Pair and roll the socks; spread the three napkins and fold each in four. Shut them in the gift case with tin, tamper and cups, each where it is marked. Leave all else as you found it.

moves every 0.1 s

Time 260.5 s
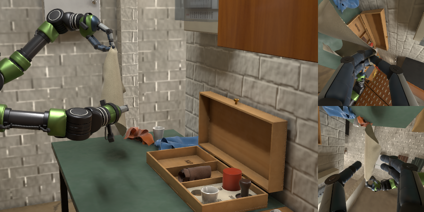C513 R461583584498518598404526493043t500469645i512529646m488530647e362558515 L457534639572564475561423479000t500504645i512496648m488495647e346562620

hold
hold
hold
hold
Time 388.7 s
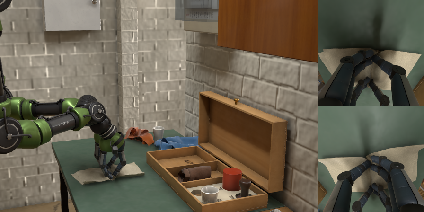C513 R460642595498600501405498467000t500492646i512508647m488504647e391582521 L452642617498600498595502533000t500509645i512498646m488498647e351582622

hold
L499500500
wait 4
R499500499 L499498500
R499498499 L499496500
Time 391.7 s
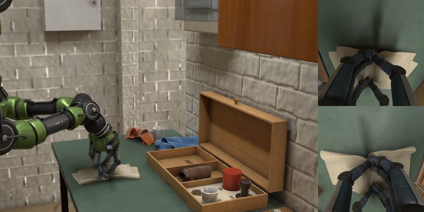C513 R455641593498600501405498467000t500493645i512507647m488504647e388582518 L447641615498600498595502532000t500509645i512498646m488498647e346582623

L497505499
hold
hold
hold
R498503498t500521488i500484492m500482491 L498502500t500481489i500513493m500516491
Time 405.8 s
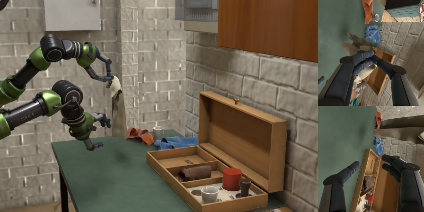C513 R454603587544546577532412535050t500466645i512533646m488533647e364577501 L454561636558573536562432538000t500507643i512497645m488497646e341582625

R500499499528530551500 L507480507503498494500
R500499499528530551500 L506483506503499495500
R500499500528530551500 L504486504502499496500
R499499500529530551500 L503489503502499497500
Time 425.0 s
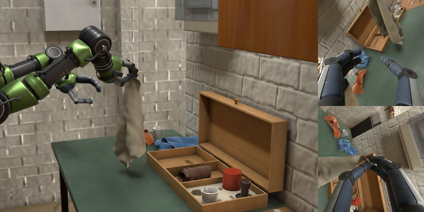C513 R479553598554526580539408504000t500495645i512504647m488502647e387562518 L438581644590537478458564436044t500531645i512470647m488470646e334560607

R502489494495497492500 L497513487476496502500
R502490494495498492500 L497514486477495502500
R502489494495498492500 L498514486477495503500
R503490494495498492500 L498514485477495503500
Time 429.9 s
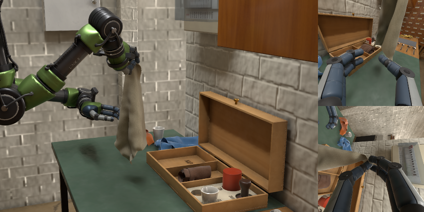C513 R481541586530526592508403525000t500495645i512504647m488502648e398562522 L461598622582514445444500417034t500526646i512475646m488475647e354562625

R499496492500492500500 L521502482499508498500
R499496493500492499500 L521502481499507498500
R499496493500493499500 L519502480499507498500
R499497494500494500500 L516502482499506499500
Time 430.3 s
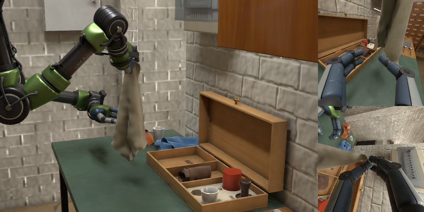C513 R480540584522526594506403525000t500495645i512504647m488502648e402561522 L469599615577511437437500422034t500526646i512475646m488475647e363561629

R499498496500495500500 L511501486499505499500
L506500491
hold
hold
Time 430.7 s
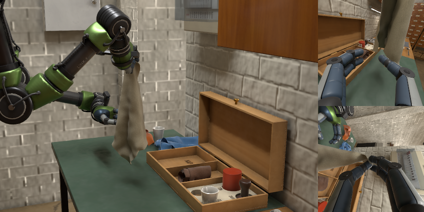C513 R481540583519526595505403525000t500495645i512504647m488502648e404561522 L471599612575511435435500424034t500526646i512475646m488475647e367560630

hold
hold
hold
hold
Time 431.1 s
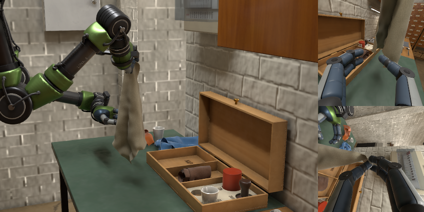C513 R480540583519526595505403525000t500495645i512504647m488502648e404561522 L471599612575511435435500424034t500526646i512475646m488475647e367560630

hold
hold
hold
hold
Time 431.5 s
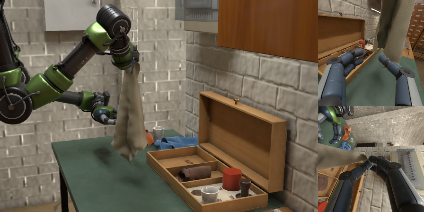C513 R480540583519526595505403525000t500495645i512504647m488502648e404561522 L471599612575511435435500424034t500526646i512475646m488475647e367560630

hold
hold
hold
hold
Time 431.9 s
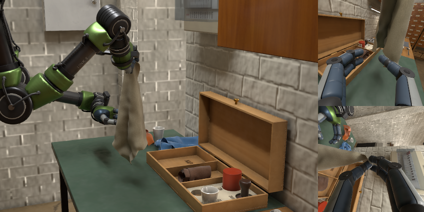C513 R480540583519526595505403525000t500495645i512504647m488502648e404561522 L471599612575511435435500424034t500526646i512475646m488475647e367560630

hold
hold
hold
hold
hold
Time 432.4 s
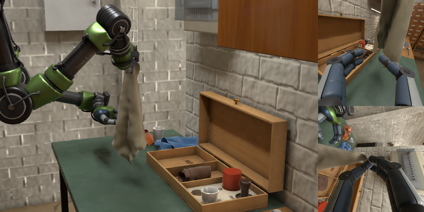C513 R480540583519526595505403525000t500495645i512504647m488502648e404561522 L471599612575511435435500424034t500526646i512475646m488475647e367560630

L498500497499498499500t500495500i500504500m500505500
L497501493498495497500
L496501487497492496500t500499500i500501500m500501500
L497501483497490495500t500495499i500504500m500504499
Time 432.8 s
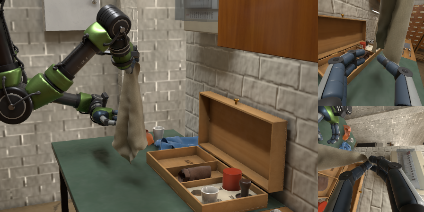C513 R481540583519526595505403525000t500495645i512504647m488502648e404561522 L471599611578508438438500421027t500522646i512478646m488479647e364561628

L500501481496489495500t500499500i500502500m500501500
L503500482496489494500t500499500
L507500484497490495500
L511500486498492496500
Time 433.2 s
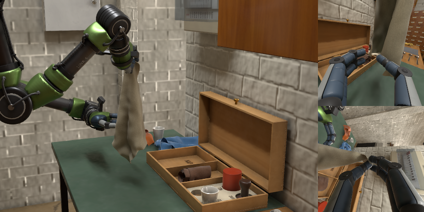C513 R480540583519526595505403525000t500495645i512504647m488502648e404561522 L472600605586500448448500414024t500521645i512480646m488480647e359562625

L514499489498494497500
L516499491499496498500
L514499493499497499500
L511499495
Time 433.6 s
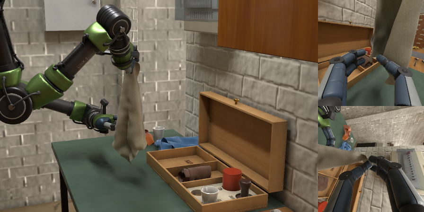C513 R481540583519526595505403525000t500495645i512504647m488502648e404561522 L477599602588497453453500411025t500521645i512480646m488479647e361562625

L506499497500498499500
hold
hold
L499499500500500500500
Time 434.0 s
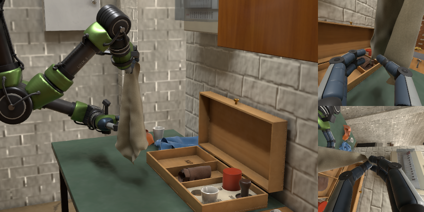C513 R480540583519526595505403525000t500495645i512504647m488502648e404561522 L479599601589496455455500411025t500521645i512480646m488479647e362561625

hold
hold
hold
hold
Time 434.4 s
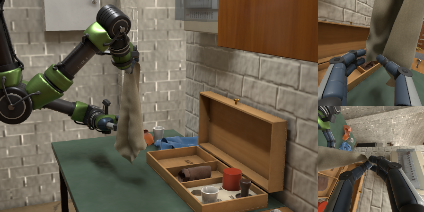C513 R480540583519526595505403525000t500495645i512504647m488502648e404561522 L479599601589497455455500411025t500521645i512480646m488479647e362561625

hold
hold
hold
hold
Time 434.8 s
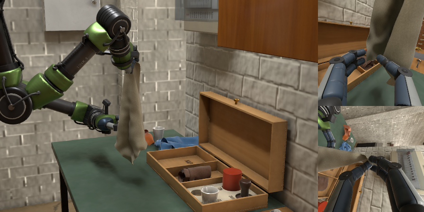C513 R480540583519526595505403525000t500495645i512504647m488502648e404561522 L479599601589497455455500411025t500521645i512480646m488479647e362561625

hold
hold
Lt500495500i500504500m500505500
hold
Lt500495500i500504500m500505500
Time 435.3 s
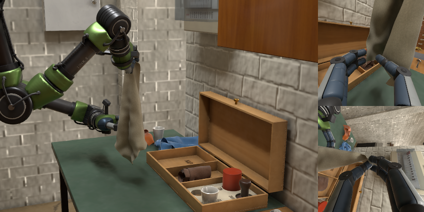C513 R480540583519526595505403525000t500495645i512504647m488502648e404561522 L479599601589497455455500411019t500518645i512482646m488482647e362561625

Lt500495500i500504500m500506500
Lt500495500i500504500m500505500
Lt500495500i500504500m500506500
Lt500495500i500504500m500506500
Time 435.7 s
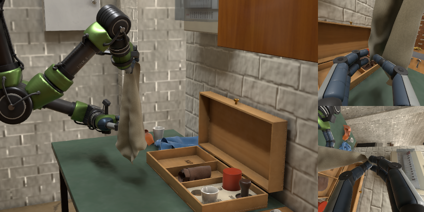C513 R480540583519526595505403525000t500495645i512504647m488502648e404561522 L479599601589497455455500411008t500512645i512486646m488488647e362561625

Lt500495500i500504500m500506500
Lt500495500i500504500m500506500
Lt500495500i500504500m500506499
Lt500495500i500505500m500506499
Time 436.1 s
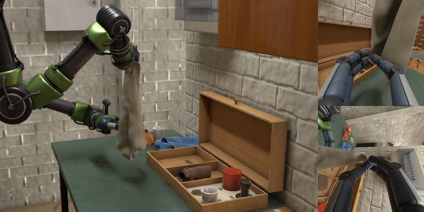C513 R480540583519526595505403525000t500495645i512504647m488502648e404561522 L479599601589497455455500411000t500507646i512491646m488495647e362561625

Lt500495500i500505500m500505500
Lt500495500i500505500
Lt500498499i500506500m500505499
Li500507499
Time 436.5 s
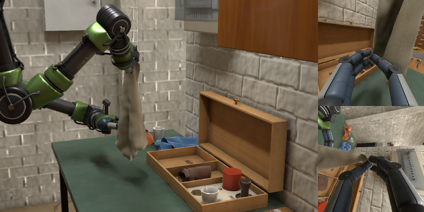C513 R480540583519526595505403525000t500495645i512504647m488502648e404561522 L479599601589497455455500411000t500506647i512493648m488495649e362561625

Lt500493497i500504498m500506497
Lt500483492i500510494m500513494
Lt500475486i500516491m500519490
Lt500472483i500520489m500522488
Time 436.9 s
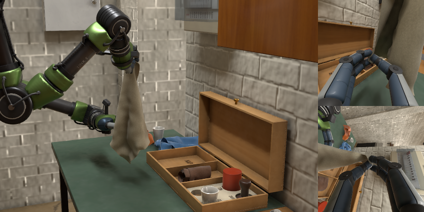C513 R480540583519526595505403525000t500495645i512504647m488502648e404561522 L479599601589497455455500411000t500505646i512494647m488497648e362561625

hold
hold
hold
hold
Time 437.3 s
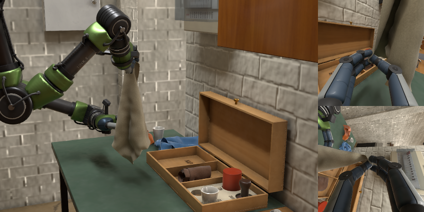C513 R480540583519526595505403525000t500495645i512504647m488502648e404561522 L479599601589497455455500411000t500503646i512495647m488497648e362561625

hold
hold
hold
hold
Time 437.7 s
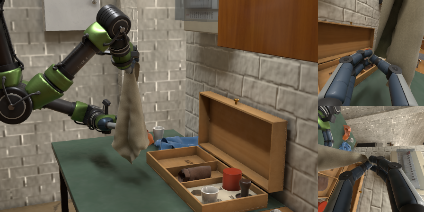C513 R480540583519526595505403525000t500495645i512504647m488502648e404561522 L479599601589497455455500411000t500503646i512495647m488497648e362561625

hold
hold
hold
hold
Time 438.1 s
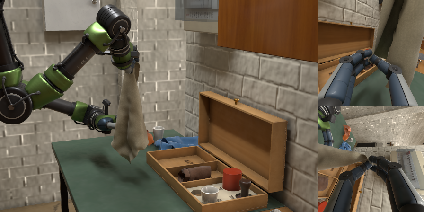C513 R480540583519526595505403525000t500495645i512504647m488502648e404561522 L479599601589497455455500411000t500503646i512495647m488497648e362561625

hold
hold
hold
hold
